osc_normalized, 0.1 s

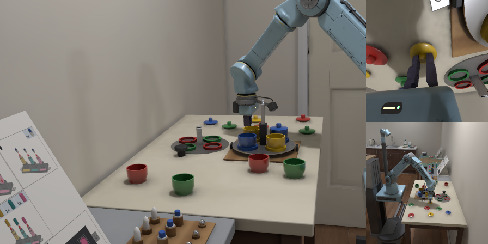R 532 -257 884, 0 0 -100, 9 100 0, 14. Base. Camera 267 1208 1287, 31 -92 -24, -95 -30 -6

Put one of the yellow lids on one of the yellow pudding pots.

[0.000, 0.002, 0.020, 0.000, 0.000, 0.000, 1.00, 0.000, 0.000, 0.000]
